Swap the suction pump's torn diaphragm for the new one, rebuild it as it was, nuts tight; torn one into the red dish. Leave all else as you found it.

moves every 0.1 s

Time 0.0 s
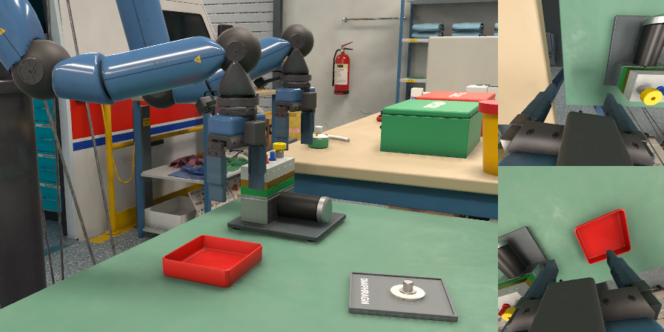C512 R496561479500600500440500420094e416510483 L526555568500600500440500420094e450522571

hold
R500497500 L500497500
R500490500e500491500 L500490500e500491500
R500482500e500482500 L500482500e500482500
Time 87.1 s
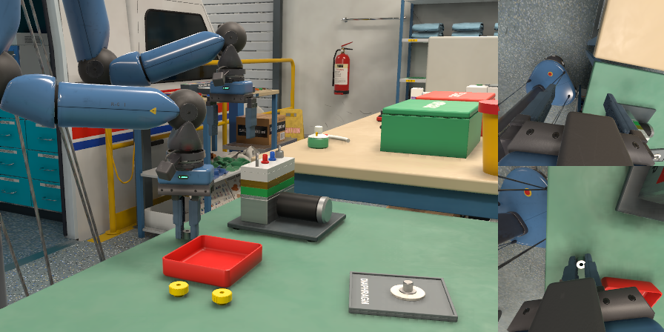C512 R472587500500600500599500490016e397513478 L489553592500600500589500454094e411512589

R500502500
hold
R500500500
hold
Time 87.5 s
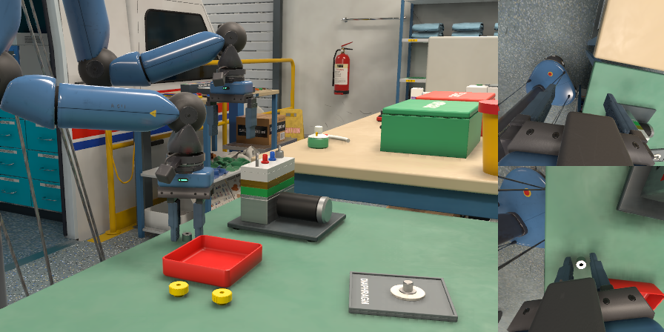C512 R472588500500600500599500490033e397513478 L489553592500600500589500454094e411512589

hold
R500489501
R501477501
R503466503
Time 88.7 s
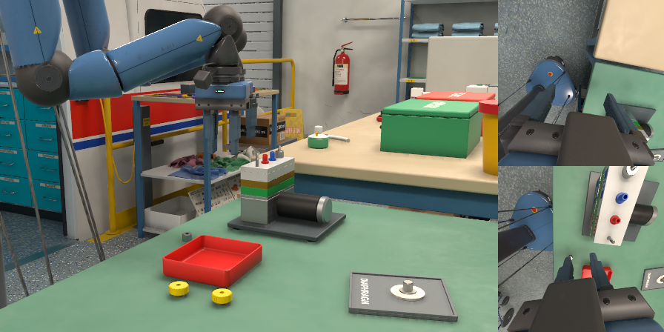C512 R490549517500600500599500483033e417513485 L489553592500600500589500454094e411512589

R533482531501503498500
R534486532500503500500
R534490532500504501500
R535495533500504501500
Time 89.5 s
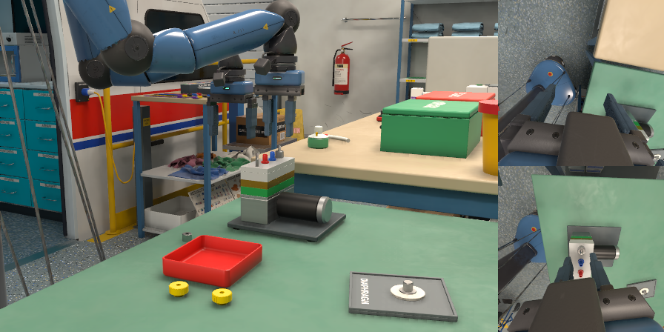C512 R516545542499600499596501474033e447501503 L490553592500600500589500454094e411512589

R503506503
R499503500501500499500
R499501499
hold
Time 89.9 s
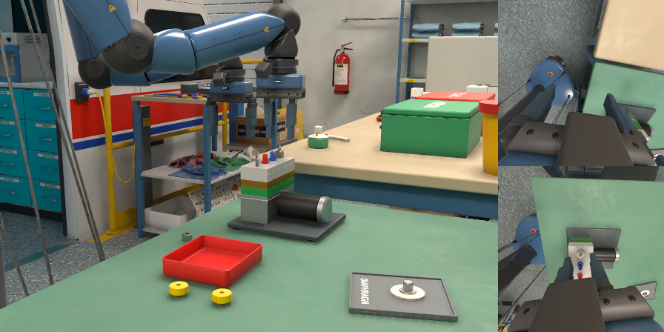C512 R516547542500600500596500473033e447500504 L489553592500600500589500454094e411512589

hold
R500508500
R499516500
R499519500
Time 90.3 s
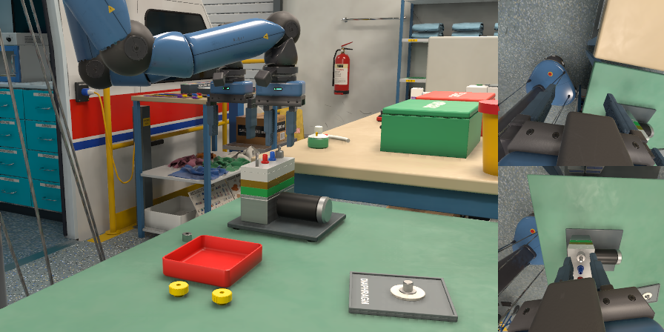C512 R516551542500600500596500473033e447501503 L489553592500600500589500454094e411512589

R500517500
R500512500
R500506500
R500502501
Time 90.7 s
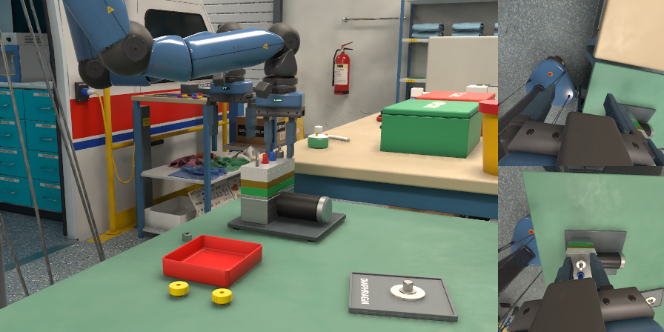C512 R516556542500600500596500473033e447501503 L489553592500600500589500454094e411512589

hold
hold
R500499500500500500475
hold
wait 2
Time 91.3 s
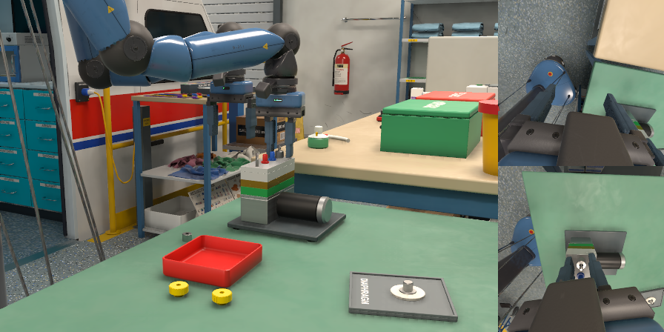C512 R516556542500600500596500473022e447501503 L489553592500600500589500454094e411512589

hold
hold
hold
hold
R499492500
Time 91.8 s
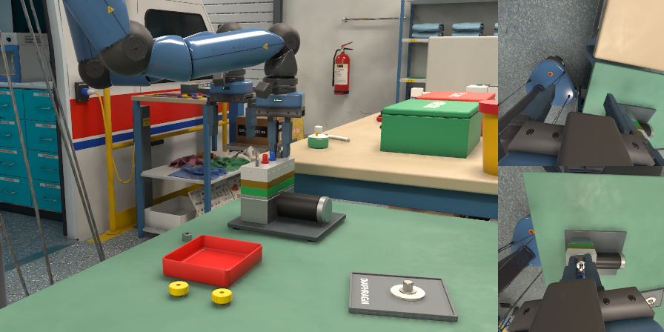C512 R516556542500600500596500473016e447501503 L489553592500600500589500454094e411512589

R499484500
R500480499
R500479497
R498482487
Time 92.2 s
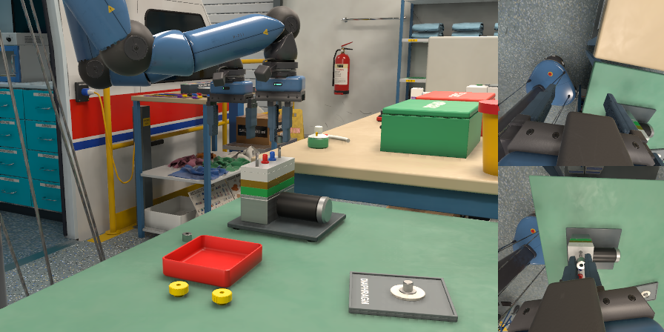C512 R516547541500600500596500474016e447501503 L489553592500600500589500454094e411512589

R497489474
R496497461500501500500
R494504453
R494509451500501500500
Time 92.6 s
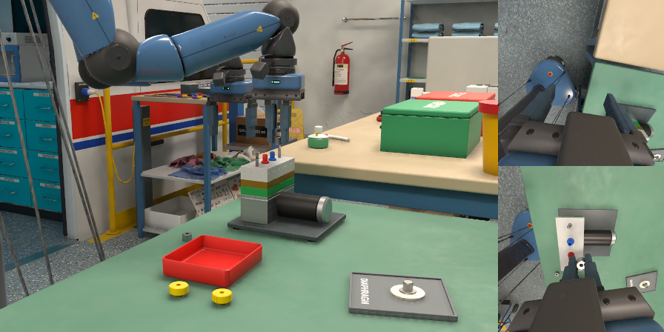C512 R514547523500600501596500472016e442505496 L489553592500600500589500454094e411512589

R494511452499502500500
R494513453
R495514454500501500500
R495514454500501500500
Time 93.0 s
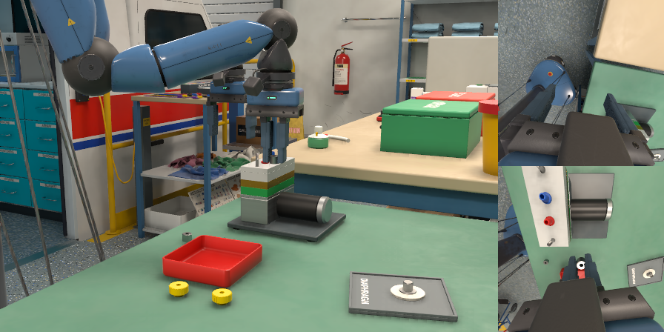C512 R512552502500600501595500470016e435508487 L489553592500600500589500454094e411512589

R495515453
R494516453499501500500
R495517454
R495518455500501500500
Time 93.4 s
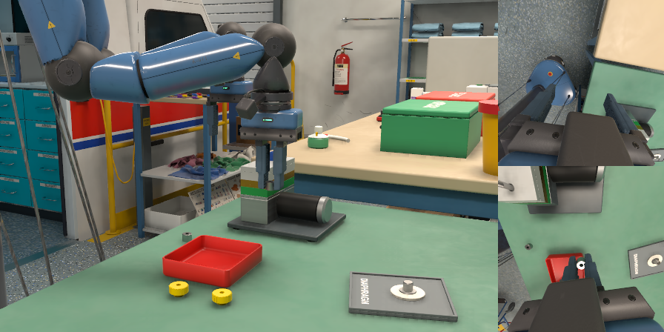C512 R510560481500600501595500469016e431510482 L489553592500600500589500454094e411512589

R495518456500502500500
R495519456
R495521456499501500500
R495522457
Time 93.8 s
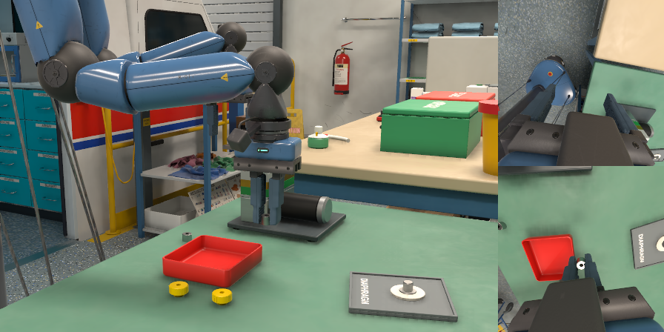C512 R507569461499600501594501467016e429510477 L489553592500600500589500454094e411512589

R495523458499501499500
R495526460
R496529463499501500500
R497528474
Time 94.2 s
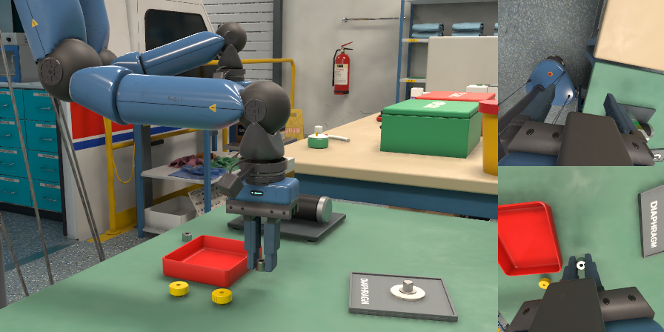C512 R505581444500600500594500466016e431509472 L489553592500600500589500454094e411512589

R499524486
R500516494
R500507499500500500518
R500502500
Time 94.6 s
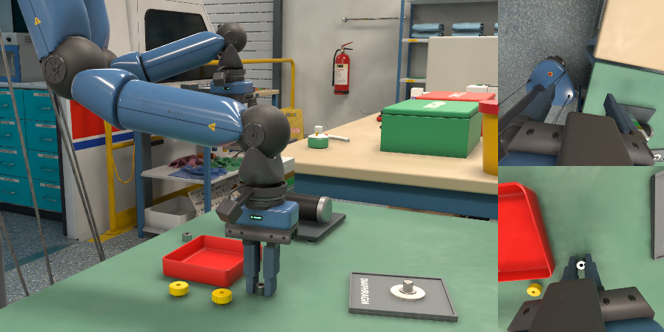C512 R505588442500600500594500466016e433509470 L489553592500600500589500454094e411512589

hold
hold
hold
hold
R500490503
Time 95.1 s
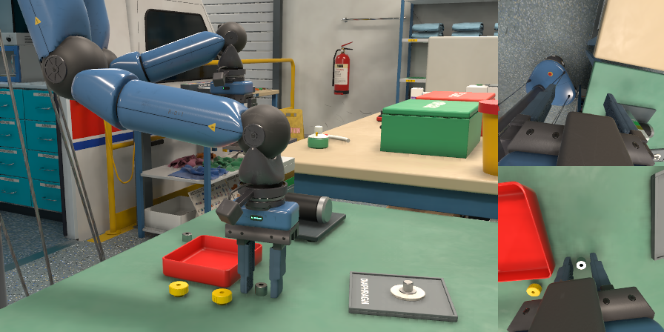C512 R505588442500600500594500466034e433508470 L489553592500600500589500454094e411512589

R500478508500501499500
R500470519
R501467530500501500500
R502468537500502501500
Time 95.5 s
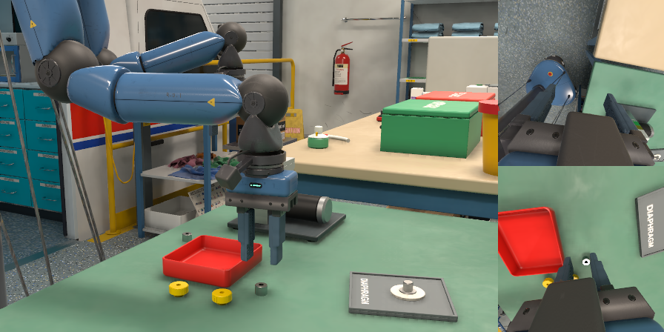C512 R505576450501600500594499465034e429510474 L489553592500600500589500454094e411512589

R503470541
R503473543501502500500
R503475545501502500540
R502477546500502500540
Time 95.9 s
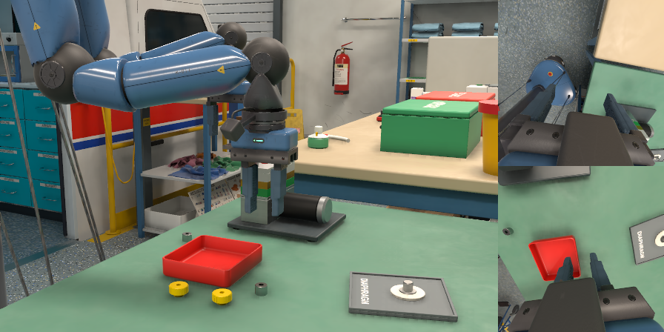C512 R507563469501600500592499462034e427511478 L489553592500600500589500454094e411512589

R502478546500502500540
R503479546501502501540
R503480547501502501540
R503481547501502500540
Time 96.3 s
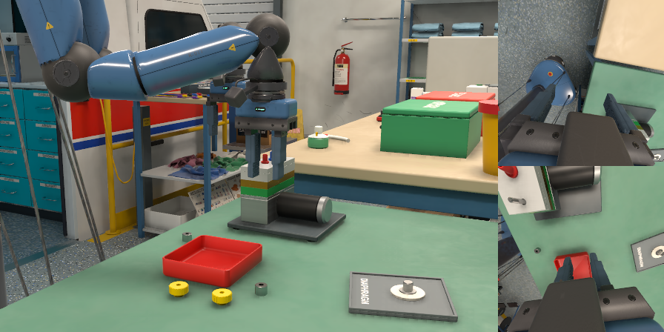C512 R508554489500600500591500459034e429510483 L489553592500600500589500454094e411512589

R503482547500502500540
R503483548500502500540
R503485548501502500530
R503487549
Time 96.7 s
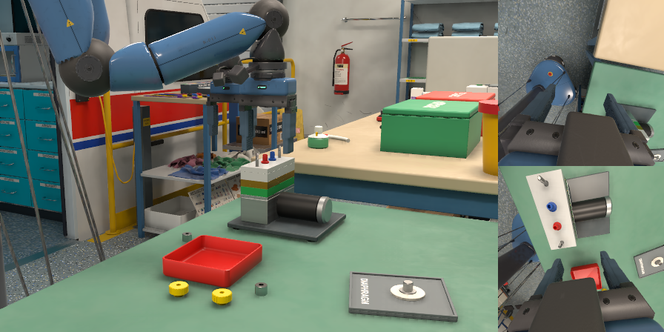C512 R509547510500600500590499456074e435508489 L489553592500600500589500454094e411512589

R503490548501502500500
R502497541
R502504532500501500500
R501507518
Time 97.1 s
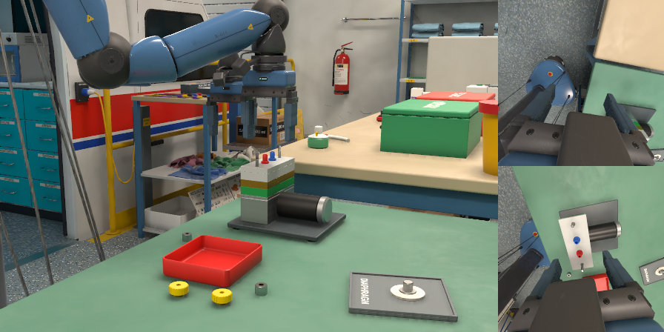C512 R510545529500600499589499454080e439506496 L489553592500600500589500454094e411512589

R500506506
R500503500501500500500
hold
hold
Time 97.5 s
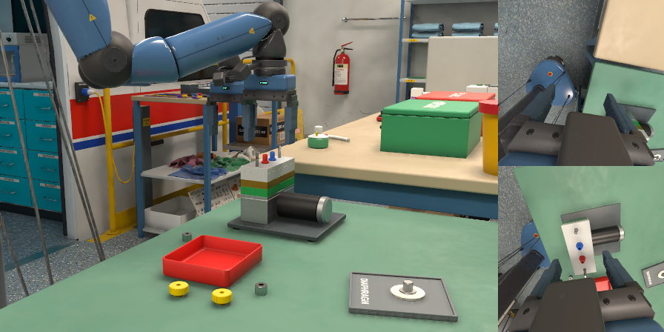C512 R510547530500600500589500454080e440505497 L489553592500600500589500454094e411512589

hold
R499508500
R499516499
R500523499
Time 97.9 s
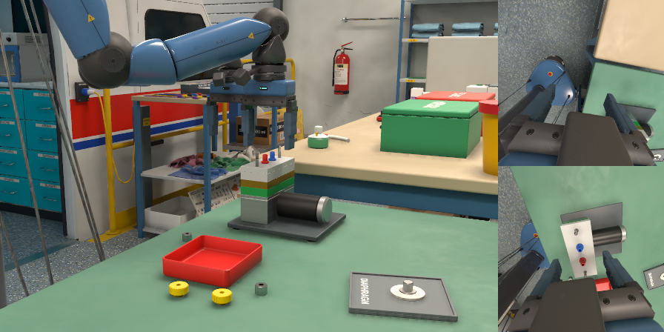C512 R510550530500600500589500454080e439506496 L489553592500600500589500454094e411512589

R500527500
R500525500
R500518500
R500511500
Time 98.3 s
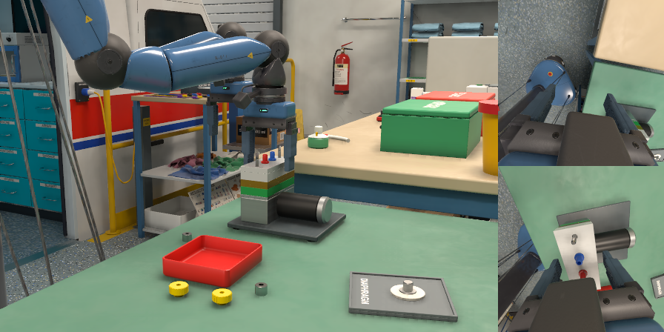C512 R510561530500600500589500454080e438506496 L489553592500600500589500454094e411512589

R500506500
hold
hold
R499500500500500500467
R499500500
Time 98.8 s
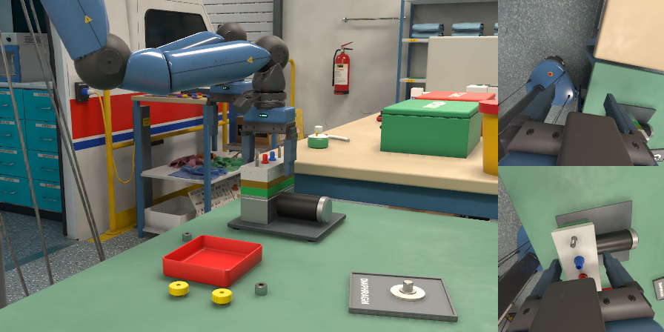C512 R510563530500600500589500454080e438506496 L489553592500600500589500454094e411512589

hold
hold
hold
hold
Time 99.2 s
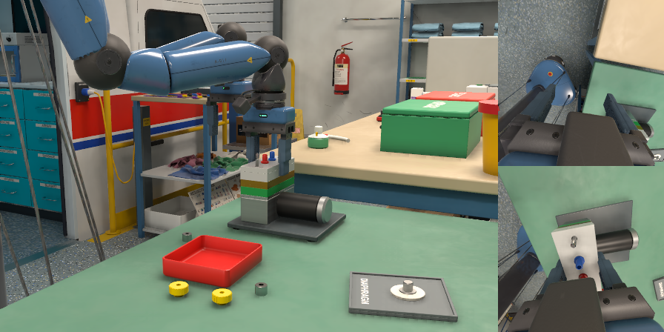C512 R510563530500600500589500454058e438506496 L489553592500600500589500454094e411512589

hold
hold
R500491500
R500482500
R501476500
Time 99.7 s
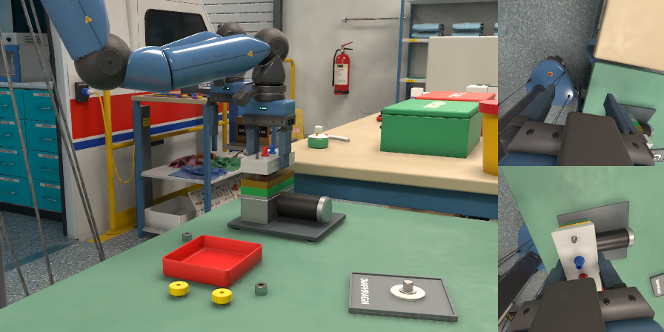C512 R510558530500600500589500454058e438506496 L490553592500600500589500454094e411512589

R500474500
R500474500
R500475499500501500500 L500499499
R504475491500505500500 L501498494
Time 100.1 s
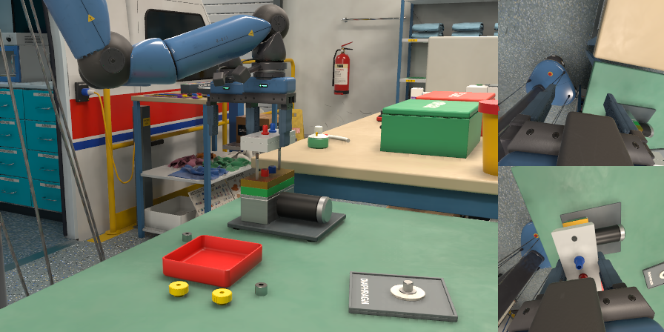C512 R510547529500600500588500453058e439506496 L490553591500600500589500454094e411512589

R508478481500509500500 L504497487500500500486
R511490471500514500500 L508495477
R513502465500517500500 L510493469
R515511462500518500500 L511493465
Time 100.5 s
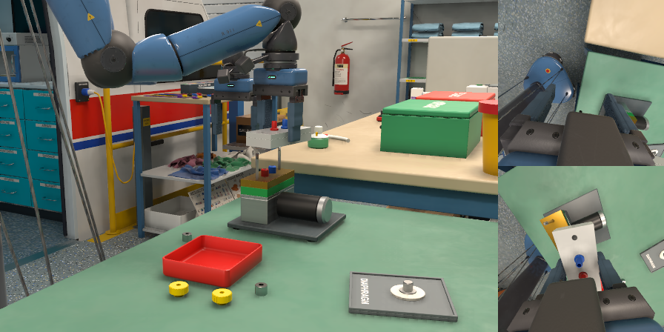C512 R516544516500600500575500434058e442505493 L493551580500600500589500454091e415512587

R515516462500518500500 L512493464
R515520462500518500500 L512493464
R514522463500519500500 L512493464
R514525463499519500500 L512493464
